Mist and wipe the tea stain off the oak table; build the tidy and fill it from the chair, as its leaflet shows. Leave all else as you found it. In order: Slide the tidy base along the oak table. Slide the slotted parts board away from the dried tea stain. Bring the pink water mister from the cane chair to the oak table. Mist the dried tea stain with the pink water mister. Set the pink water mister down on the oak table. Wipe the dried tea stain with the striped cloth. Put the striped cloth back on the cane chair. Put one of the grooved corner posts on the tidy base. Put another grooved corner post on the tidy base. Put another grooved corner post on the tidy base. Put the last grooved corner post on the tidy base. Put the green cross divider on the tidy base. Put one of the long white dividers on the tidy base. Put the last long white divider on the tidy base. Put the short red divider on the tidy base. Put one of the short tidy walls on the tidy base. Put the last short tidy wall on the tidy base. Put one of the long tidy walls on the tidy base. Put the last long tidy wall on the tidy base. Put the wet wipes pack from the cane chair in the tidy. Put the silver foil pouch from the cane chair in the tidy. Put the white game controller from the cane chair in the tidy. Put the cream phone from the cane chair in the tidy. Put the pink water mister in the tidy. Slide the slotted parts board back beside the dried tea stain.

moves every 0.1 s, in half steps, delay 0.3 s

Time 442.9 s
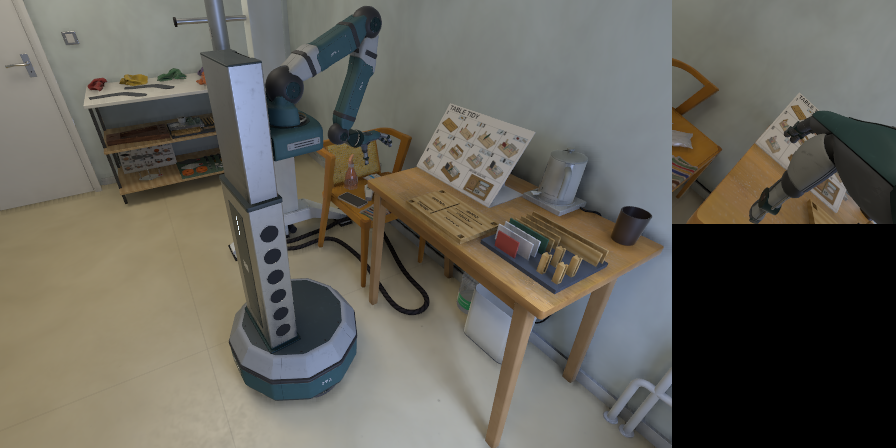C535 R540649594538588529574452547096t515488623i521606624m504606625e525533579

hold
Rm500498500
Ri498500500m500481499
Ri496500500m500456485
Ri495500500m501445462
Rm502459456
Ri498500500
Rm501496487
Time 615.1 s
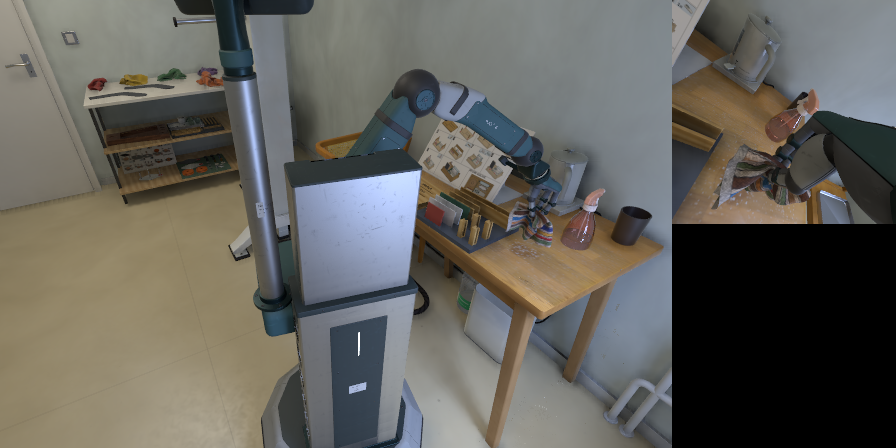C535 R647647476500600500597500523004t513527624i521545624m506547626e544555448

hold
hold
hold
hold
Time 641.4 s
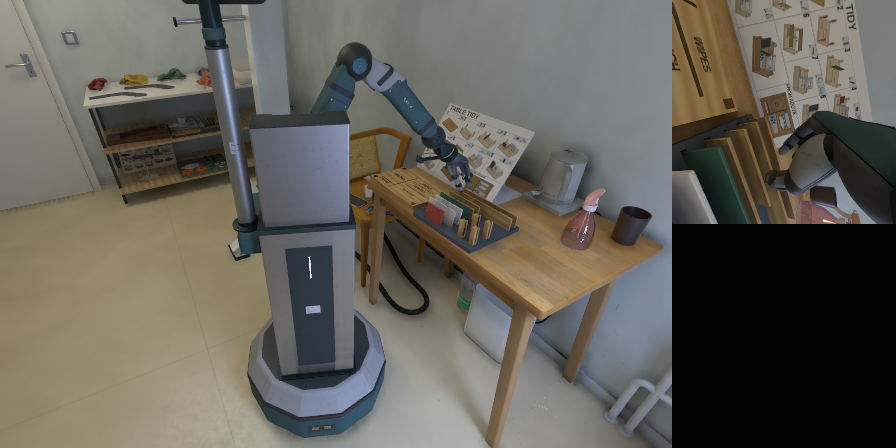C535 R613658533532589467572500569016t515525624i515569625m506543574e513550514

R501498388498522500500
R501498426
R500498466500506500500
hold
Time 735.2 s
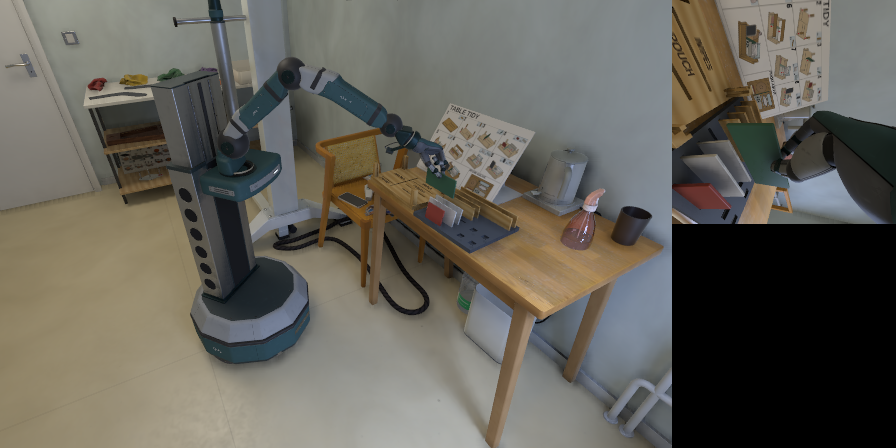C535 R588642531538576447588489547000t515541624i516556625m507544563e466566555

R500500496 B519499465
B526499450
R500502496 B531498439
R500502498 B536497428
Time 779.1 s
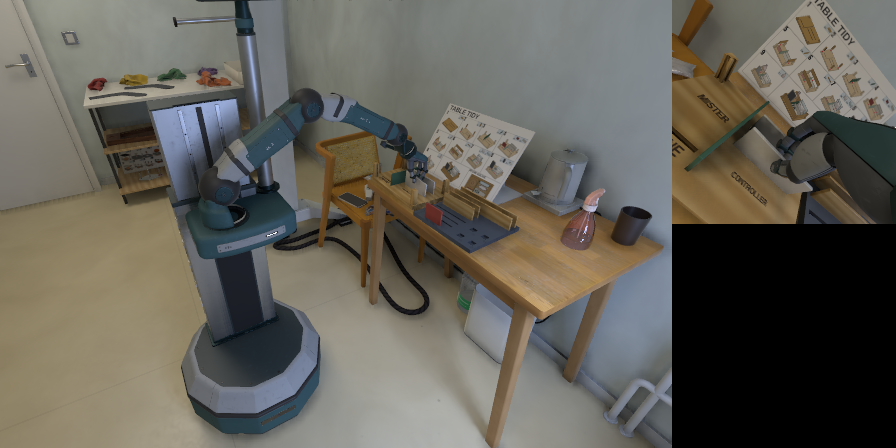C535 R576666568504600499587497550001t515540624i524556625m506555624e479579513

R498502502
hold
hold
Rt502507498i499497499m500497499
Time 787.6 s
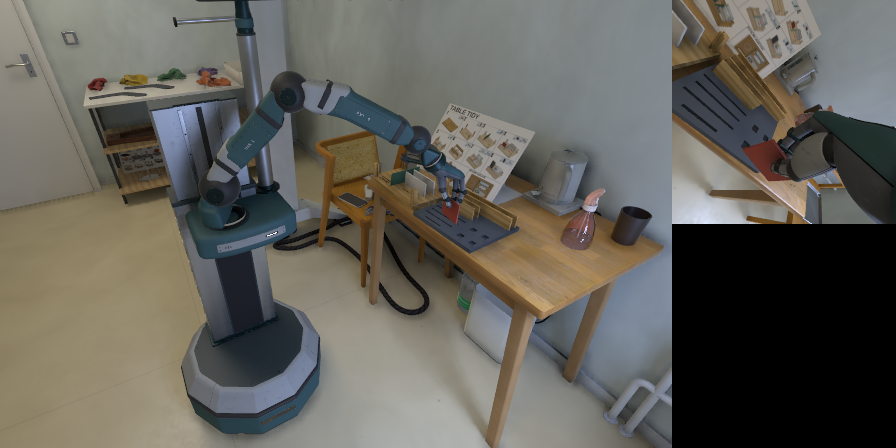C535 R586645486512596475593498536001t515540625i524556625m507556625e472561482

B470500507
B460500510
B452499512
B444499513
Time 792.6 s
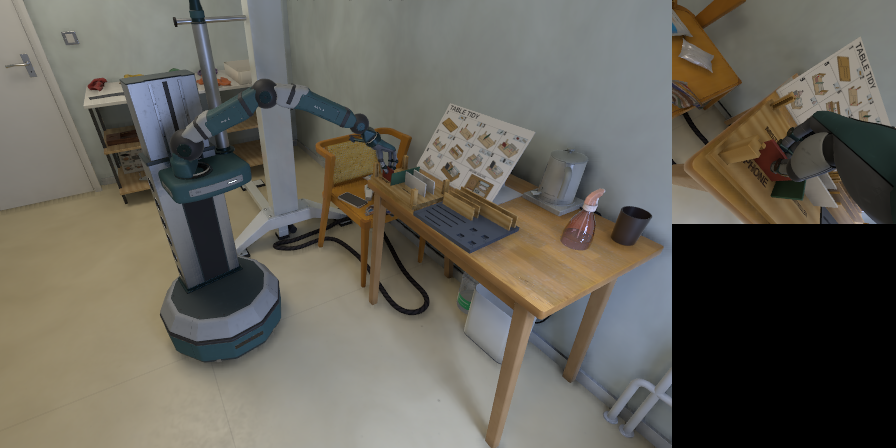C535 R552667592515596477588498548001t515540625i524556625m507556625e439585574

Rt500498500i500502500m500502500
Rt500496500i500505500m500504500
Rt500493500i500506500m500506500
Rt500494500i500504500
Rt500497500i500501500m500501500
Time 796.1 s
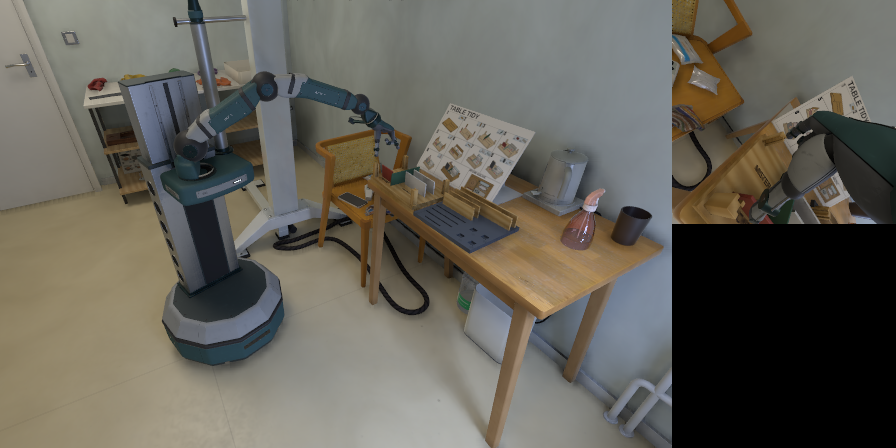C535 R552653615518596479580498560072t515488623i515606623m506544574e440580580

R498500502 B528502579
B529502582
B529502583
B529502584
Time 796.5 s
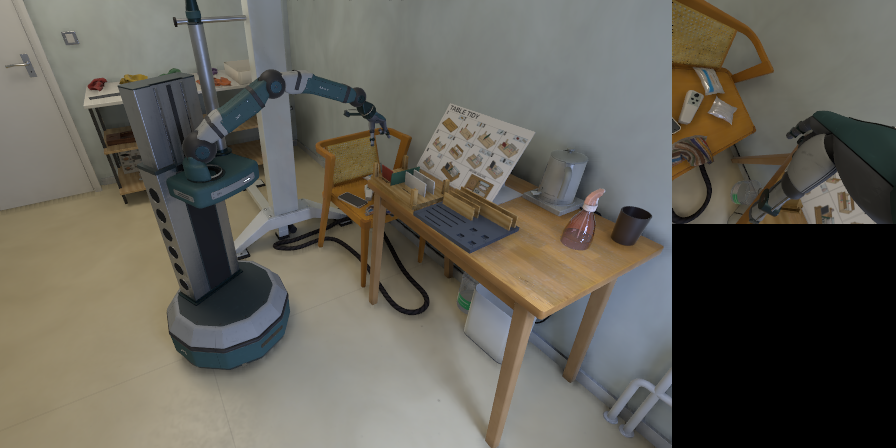C535 R547653644522596483567498574072t515488623i515606623m506544574e443580587

B529502583
B528502580
B527502576
B525502571
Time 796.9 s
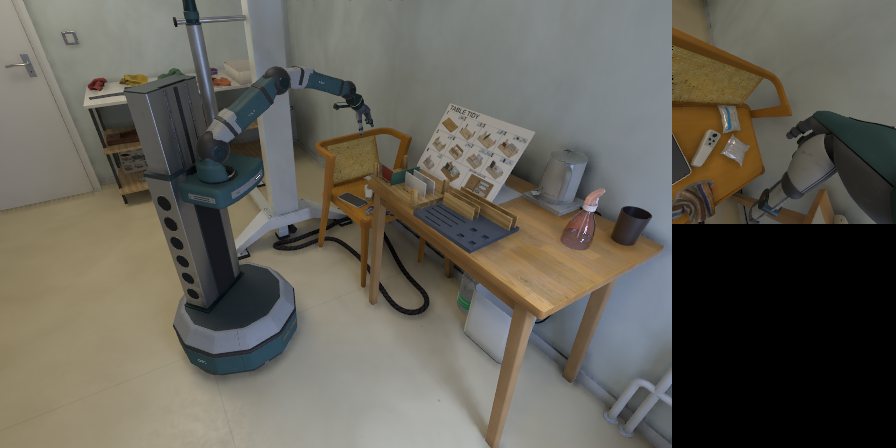C535 R534653679525596488547498588072t515488623i515606623m506544574e446580599

B523502565
B520501557
R500498498 B517501548
B514501540
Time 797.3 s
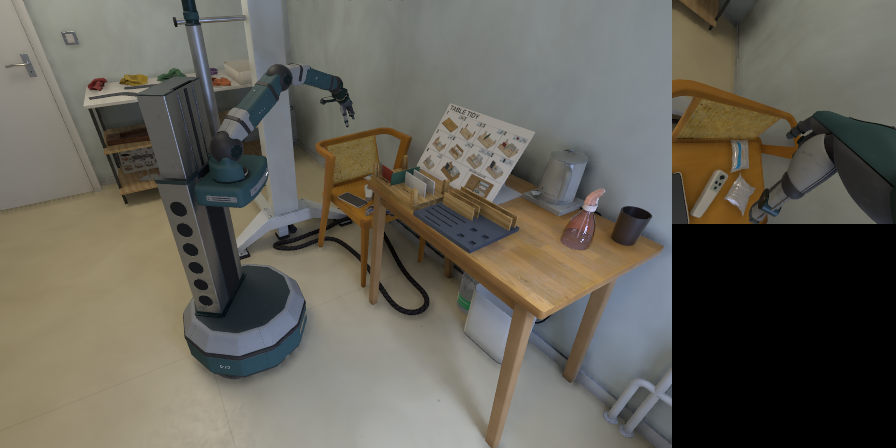C535 R514653707527596494527498596072t515488623i515606623m506544574e446580611

R500500498 B511501531
B507501520
R502500500 B503500509
R502498498
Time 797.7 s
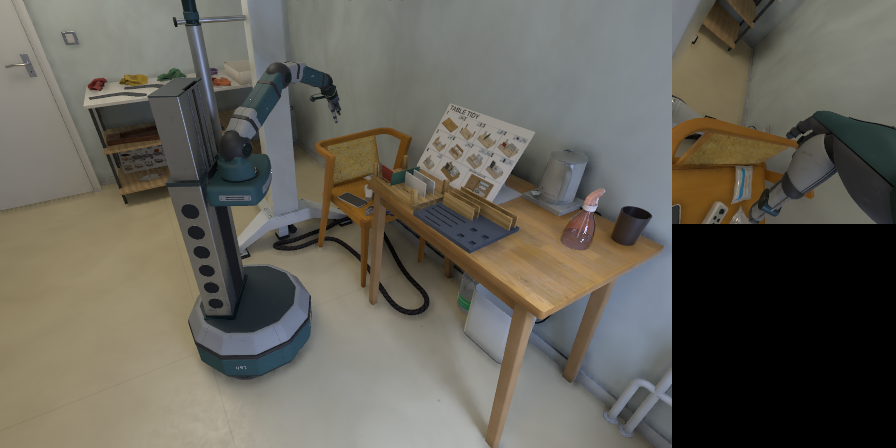C535 R499653722528596498514498599072t515488623i515606623m506544574e445580618

hold
hold
hold
hold
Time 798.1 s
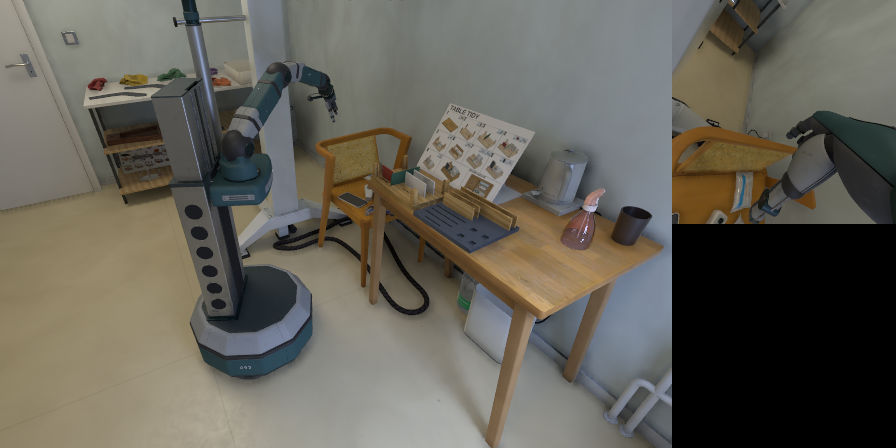C535 R497653725528596498511498599072t515488623i515606623m506544574e445580620

hold
R540492478500506498500t500509501i500484502
R577482455500510498500t500512501i500481502
R597478443500514496500t500515501i500484501
R597478443500512496500t500513500i500488500
R597478441500512496500t500513500i500488500
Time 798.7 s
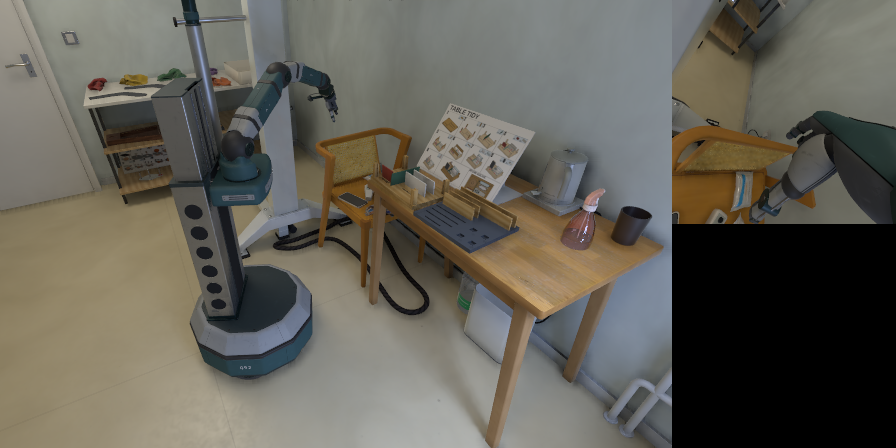C535 R502652722529596498514498599063t515492624i515597625m506544574e447579617

R597478439500512496500t500513500i500488500
R593478437500512496500t500512500i500488500
R591480435498512496500t500510500i500488500
R591480429498514496500t500509500i500488500
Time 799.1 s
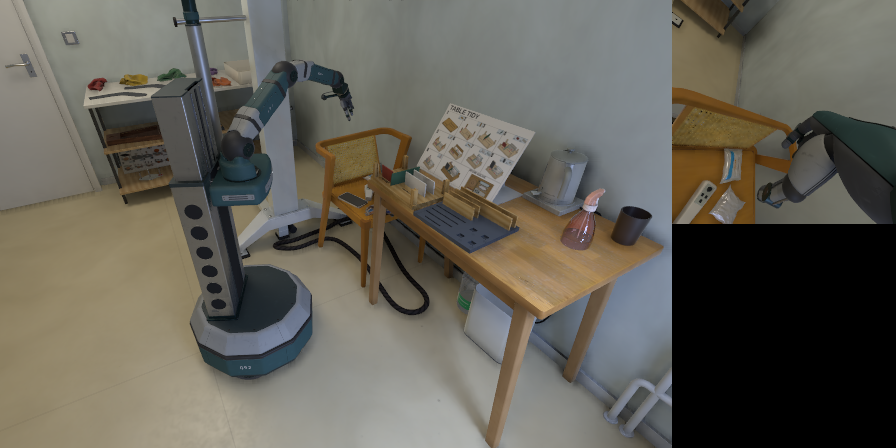C535 R519648711531595495522498598040t515507624i515581625m506544574e452578614

R589480427498514496500t500509500i500495500
R585478425500514496500t500510500i500494500
R583478423498512496500t500510500
R581480419498512496500t500502499i500494499m500500499
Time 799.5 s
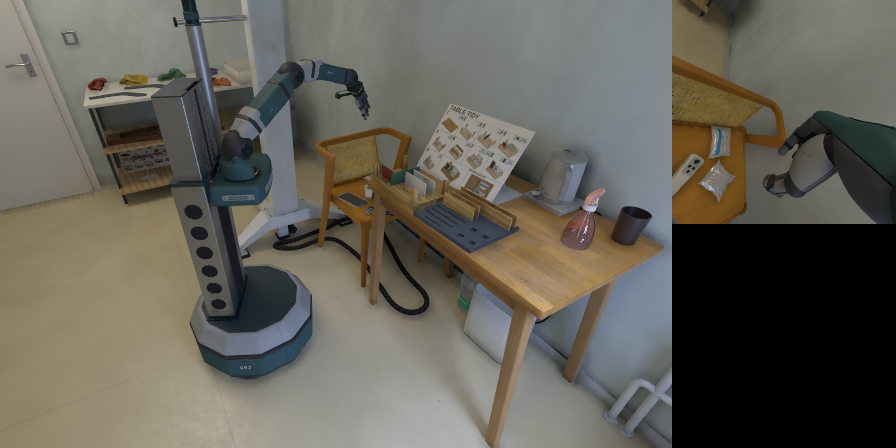C535 R541643696532594491532498595018t515522624i516565626m506544574e460578607

R579480417498512496500t500503500i500499500m500499500
R577478415498514496500t500502499i500497499m500500499
R575478413498514496500t501507498i501494498m500500498
R571482409498512496500t500501500i500499500m500501500
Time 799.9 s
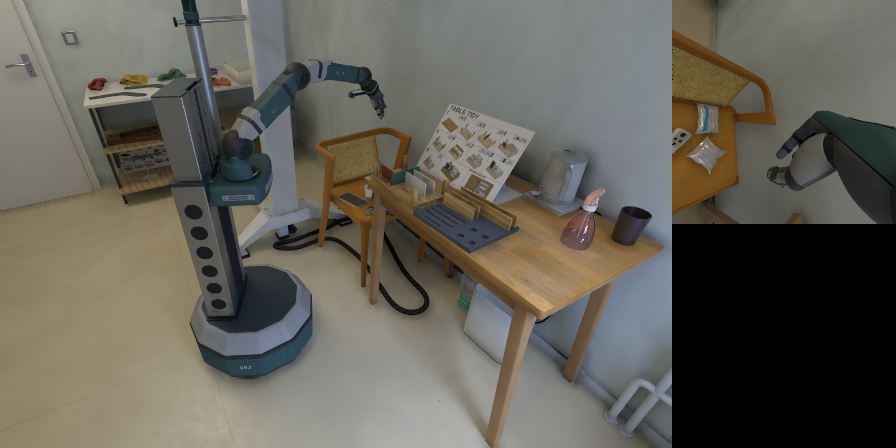C535 R558639680534593487540498591007t515530624i516559625m506544574e466578601

R569484407498512496500t500502500i500498500m500500499
R567488405498514496500t500505499i501496499m500500497
R565496403498514496500t499500501i499504501m500500501
R561502401498512496500
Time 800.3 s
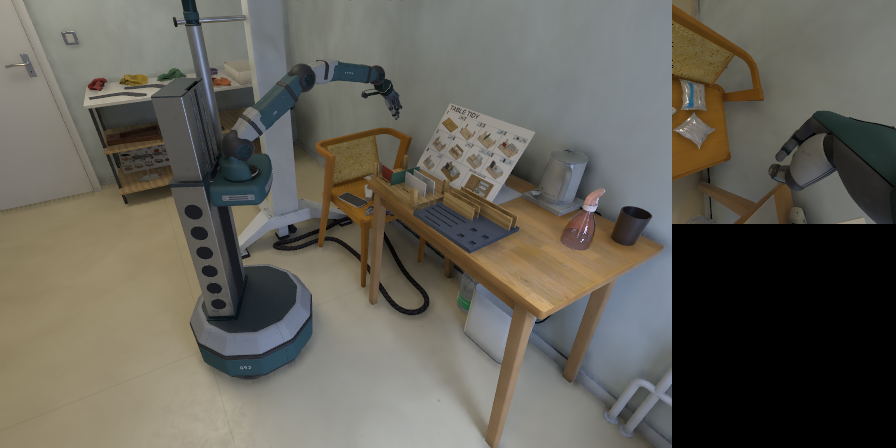C535 R573635663535592483548498587002t516534623i516557625m506544573e471578594

R557508399496512496500i499506501
R553514399496512498500
R551518397498514498500
R547520397498514496500
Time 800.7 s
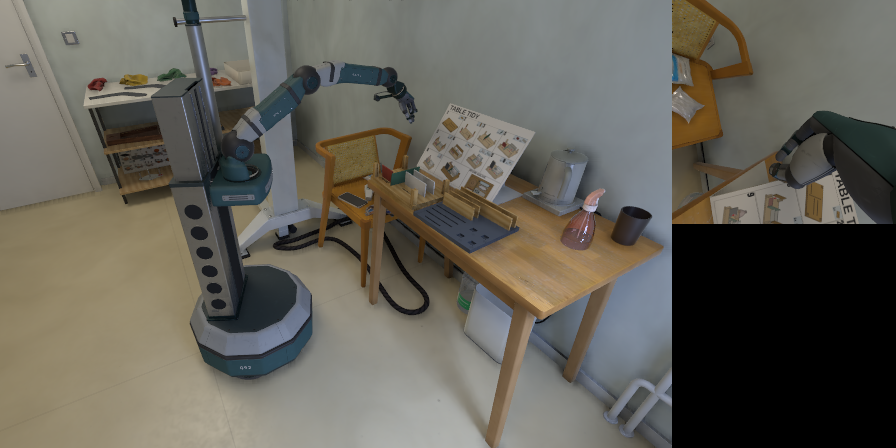C535 R586634643535591478556498582003t515534624i516559626m506544574e476578587

R543522395496512496500
R541522394496512498500
R539522394496512498500
R535522392498512496500
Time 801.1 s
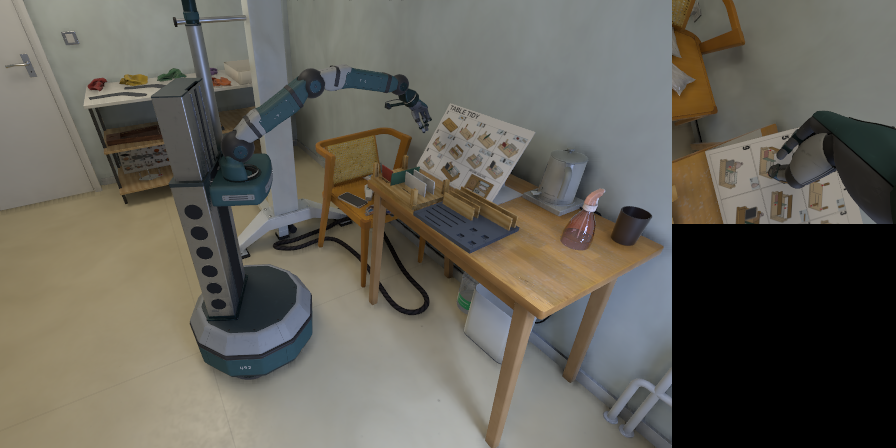C535 R595637625535590474563498577004t515533625i516560625m506544574e479579581

R531524392498512496500
R529522392496512498500
R525522390496512498500
R521522388496514498500
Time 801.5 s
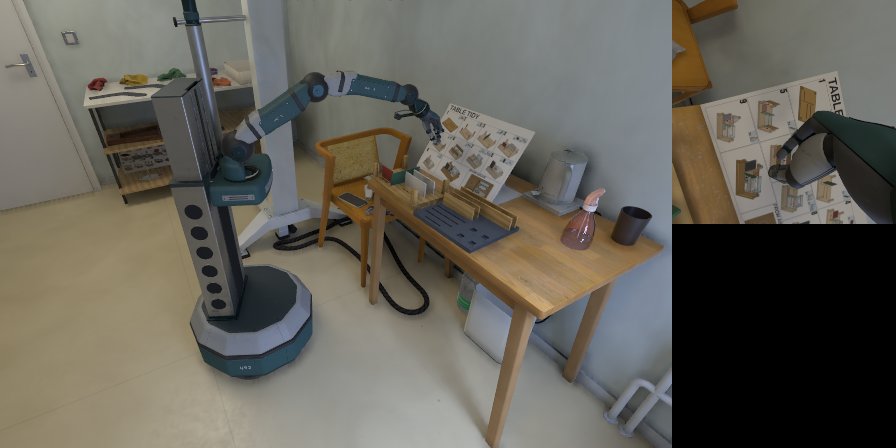C535 R602642603534589469570499572004t515533625i516560625m506544574e483581574

R519522388498514498500
R515524388496512498500
R513522388496512498500
R509520388496512498500
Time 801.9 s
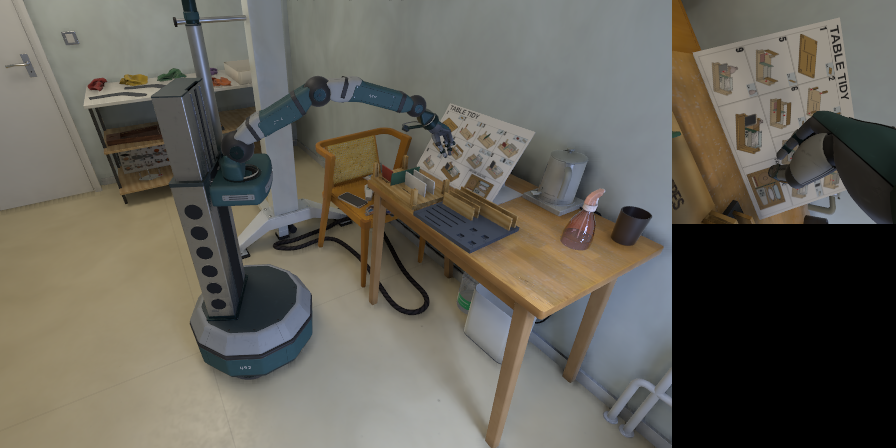C535 R608647577532587463577499564004t515533625i516560625m506544574e486583563

R507522388496512498500
R507524386496512498500
R505520394496512498500
R503512432
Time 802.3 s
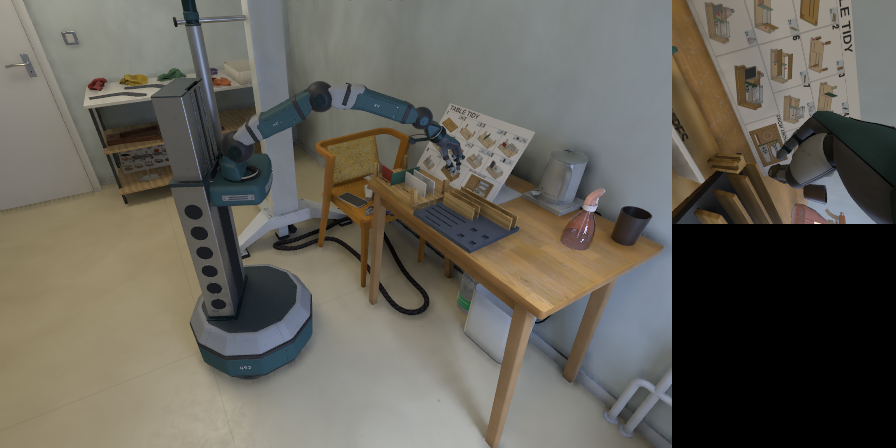C535 R610651557530586459582500558004t515533625i516560625m506544574e487585557

R502504474
R500500494
hold
R500502498
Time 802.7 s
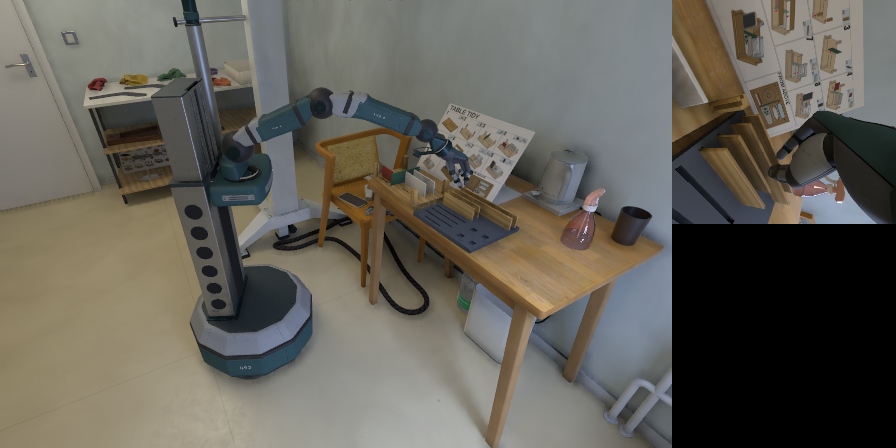C535 R612656537527585455586500551004t515533625i516560625m506544574e489588549

R502522502
R502544502
R500548502
R500540500
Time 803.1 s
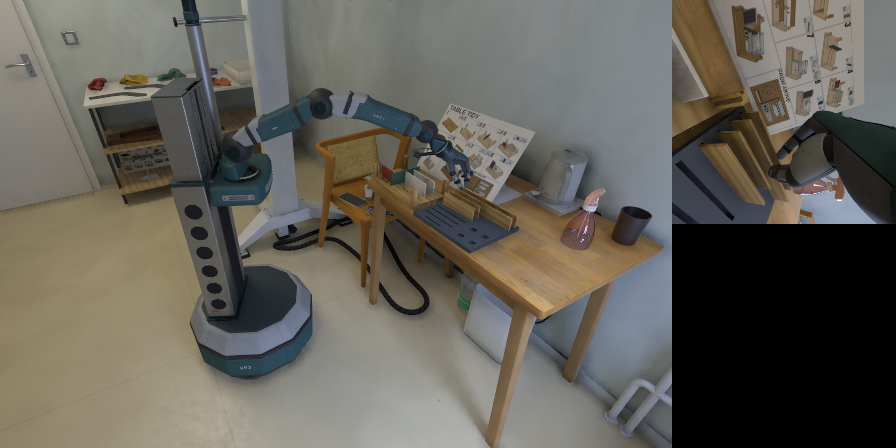C535 R611656537527585454586500551004t515533625i516560625m506544574e489588549

R500532500
R500530500
R500520500
hold
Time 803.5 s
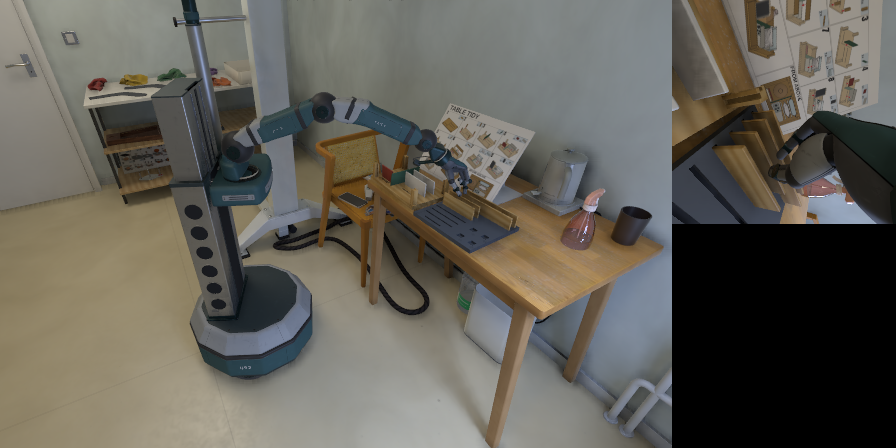C535 R612664537527585455586500551004t515533625i516560625m506544574e490591549

hold
hold
hold
Rt500506500i500496501
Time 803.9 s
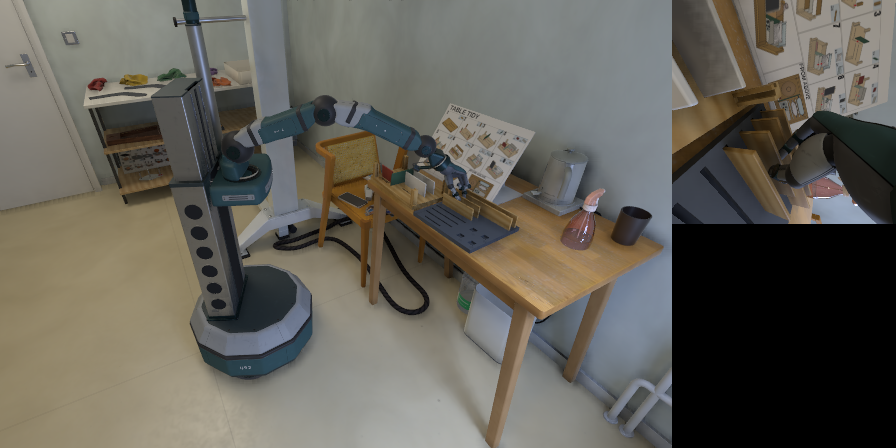C535 R612669537527585454586500551004t515533625i516560625m506544574e491593549

hold
Rt501506500i501495500
Rt500506500i501492499
Rt501503499i501495499
Rt500506497i501492497m500500499
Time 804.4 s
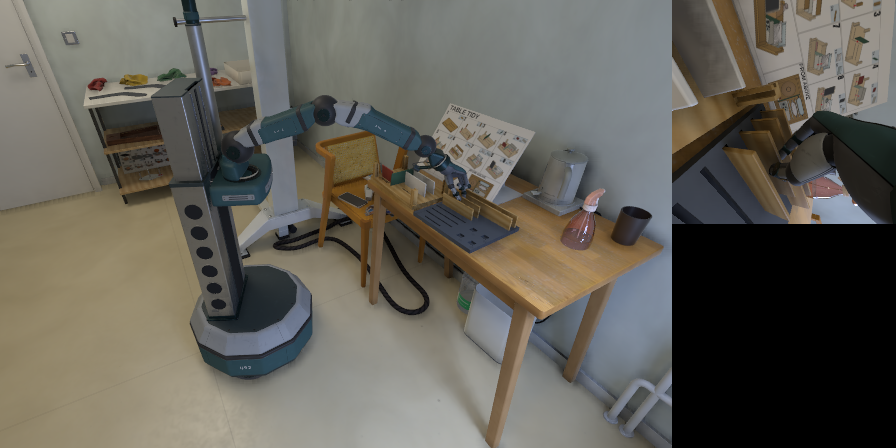C535 R612669537527585455586500551000t515538625i516558626m506544574e491593549

Rt501510495i502488495m500500497
Rt501514495i501491496
Rt501514496i501493497m500500497
R498494500t501513496i501494497m500500497
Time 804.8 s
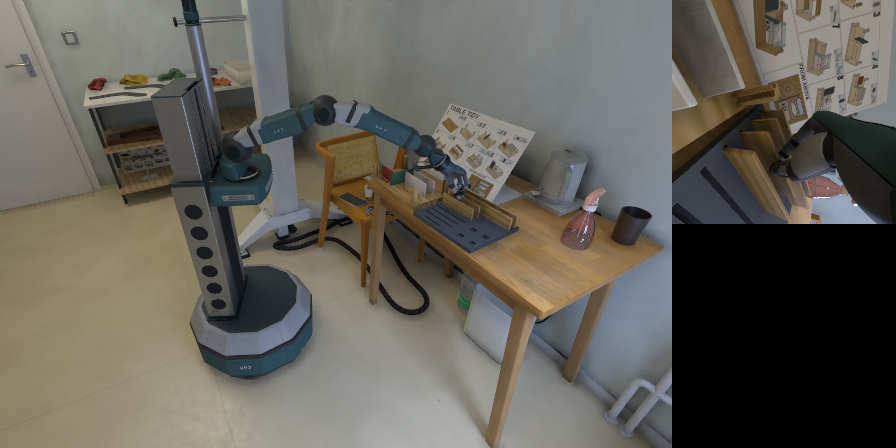C535 R612668537527585455586500551000t515537625i516554626m506544574e491593549

R498482500i501494497m500500497
R500456500
R500428500i501494497m500500497
R500408500
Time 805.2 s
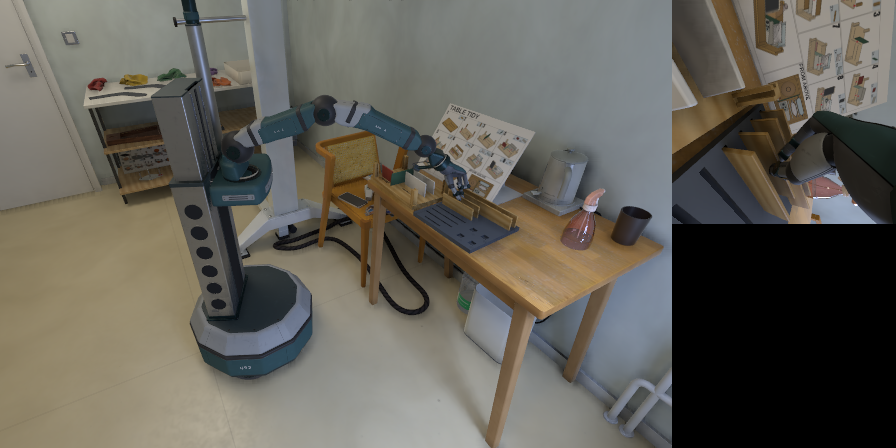C535 R612668537527585455586500551000t515536625i517552626m506544570e491593549

R500400500
R500420500t502513496i501494497m500500497
R500460500
hold
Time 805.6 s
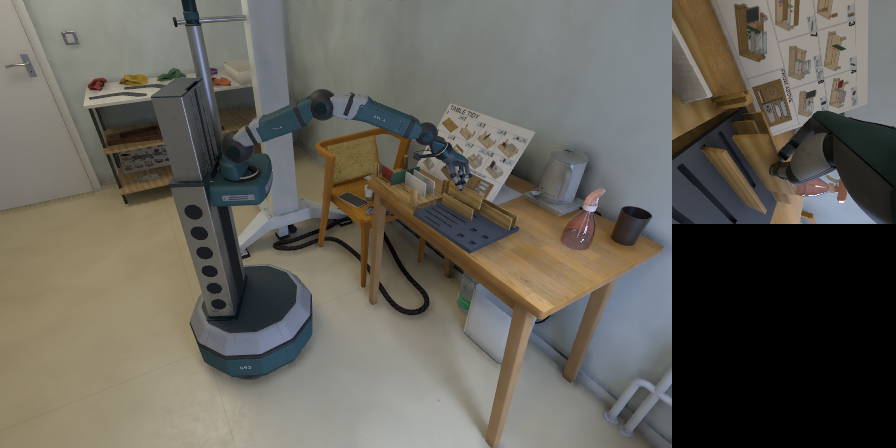C535 R612652537528585455586500551000t515536625i517552626m506544566e488586550

Ri501494497m500501498
R500500498
hold
hold
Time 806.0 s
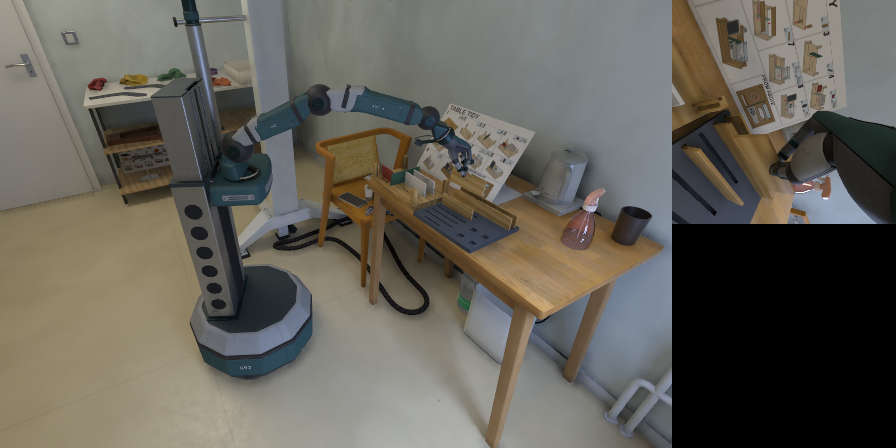C535 R612645537527585455586500551000t515536625i517552626m506544564e487585550

R500500498
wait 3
R482492542500494500500
R463486582502490500500
R451480605502488498500t503514495i501495497
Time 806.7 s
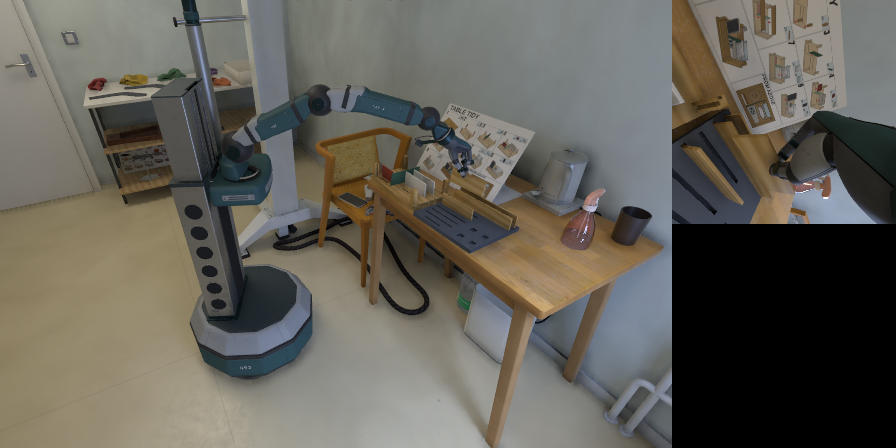C535 R612645537527585454586500551000t515536625i517552626m506545562e487585549

R451484605502488500500
R451486603502486500500
R447484605502486500500
R443482603502486500500
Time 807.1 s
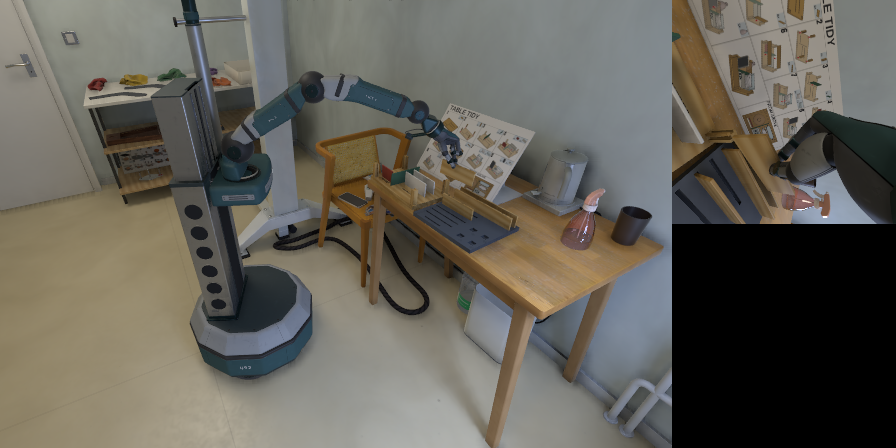C535 R605642553531585457582499557000t515537625i517552626m506545562e482576555

R441482599504486502500
R439484597504486502500
R437484597504486502500
R433484595502486502500
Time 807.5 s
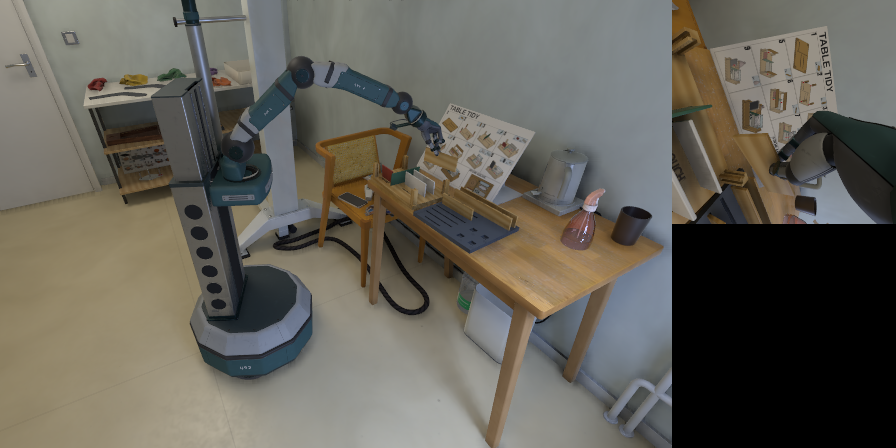C535 R593639574536585462576497565000t515537625i517552626m506545562e473566562

R437484587502486502500
R461488556502490500500
R486496524
hold
